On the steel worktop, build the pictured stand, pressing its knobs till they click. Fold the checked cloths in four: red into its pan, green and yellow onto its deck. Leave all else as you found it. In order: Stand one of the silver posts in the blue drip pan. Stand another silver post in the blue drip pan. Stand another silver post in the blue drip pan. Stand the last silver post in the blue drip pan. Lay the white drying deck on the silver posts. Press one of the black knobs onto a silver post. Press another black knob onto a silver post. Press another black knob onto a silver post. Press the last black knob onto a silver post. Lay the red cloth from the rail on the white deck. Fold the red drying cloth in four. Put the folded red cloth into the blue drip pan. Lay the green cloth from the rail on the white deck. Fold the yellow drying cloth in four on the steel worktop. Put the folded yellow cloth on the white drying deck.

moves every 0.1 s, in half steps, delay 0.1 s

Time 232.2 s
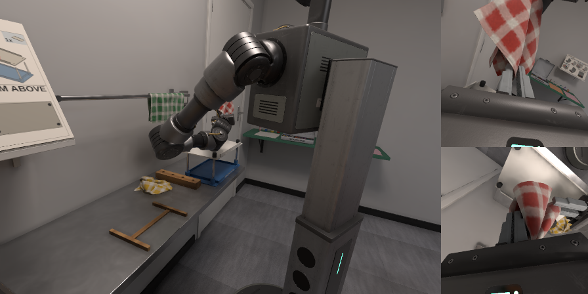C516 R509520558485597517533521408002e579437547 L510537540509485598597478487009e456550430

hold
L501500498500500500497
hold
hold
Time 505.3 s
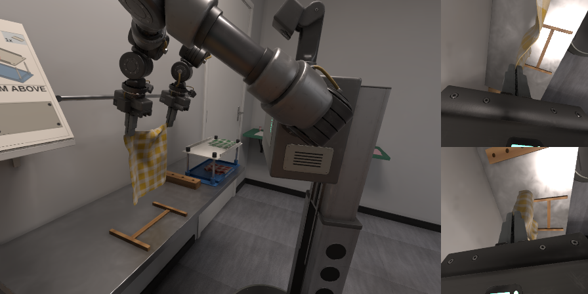C516 R451543466476597508588525460002e497450509 L430543419480596517588526460002e469461352

hold
hold
hold
hold
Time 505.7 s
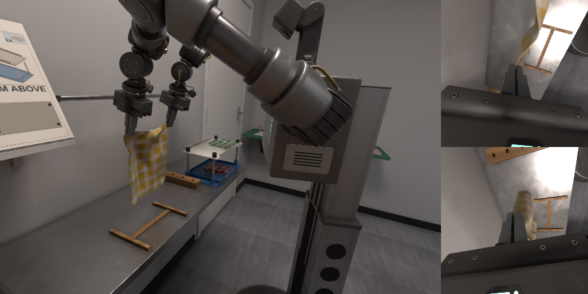C516 R451543466476597508588525460002e497450509 L430543419480596517588526460002e469461352

hold
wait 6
R500502500 L500504500
R499506502 L497506501
R498512504499500502500 L496512500
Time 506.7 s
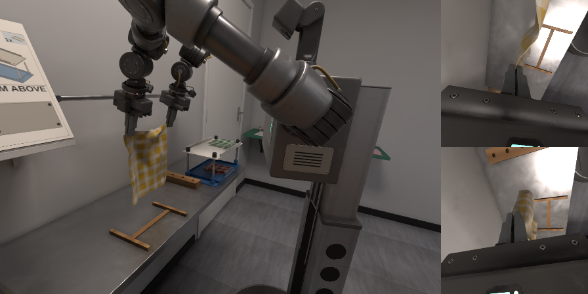C516 R451543466476597508588525460002e497450509 L430543419480596517588526460002e469461352

R496516505 L493516501
R495520506 L493522501
R495522506 L493522501e496508505
R495522506 L494522499
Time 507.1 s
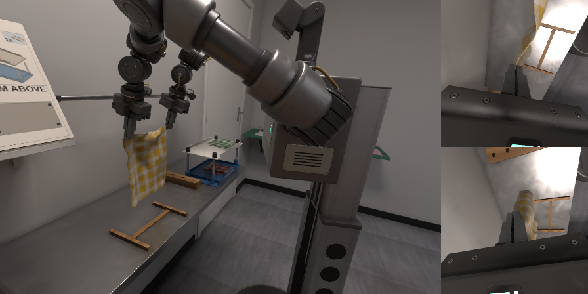C516 R450546467475597508588526459002e495452510 L428546420480596517588526460002e467464353

R496518505 L494518499
R498514504 L496514500
R498510504 L496510500
hold
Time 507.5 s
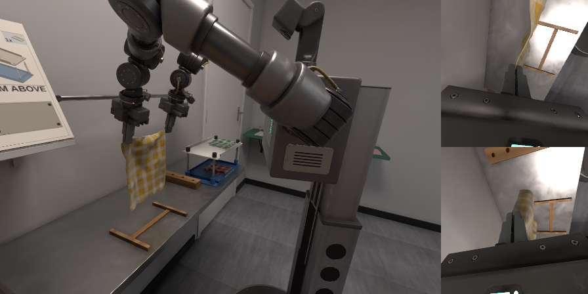C516 R449550468475597508588526460002e494454510 L427550420480596517588526460002e467465354

hold
hold
hold
hold
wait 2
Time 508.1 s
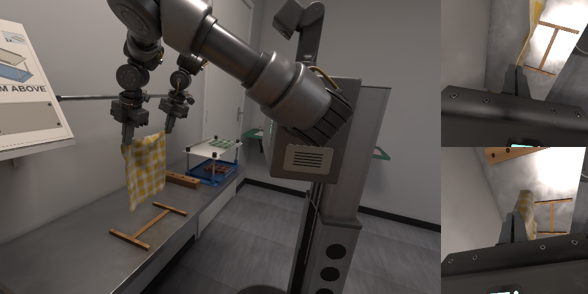C516 R449550468475597508588526459002e493455511 L427550420480596517588526460002e466466354

R500500500499498502500
R502502501497498501500 L501502498500502500500
R502504501493498501500 L501504498501502498500
R502504501491498500500
R501504503488498501500 L498504499500500496500
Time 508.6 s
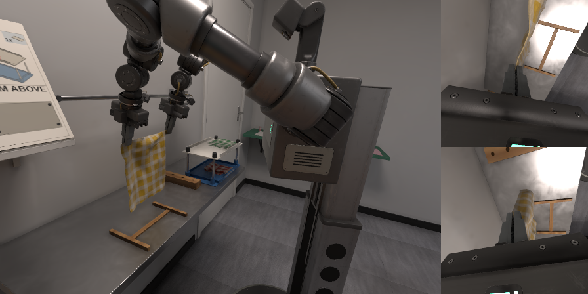C516 R449551468474596506588526460002e493455513 L427551419480596517588525459002e466466353

R501506503488496501500 L498504499
R501506503488496501500 L499506497500500496500
R502506501488496501500e506508529 L501506498
R502504501488498503500 L502506496502502496500
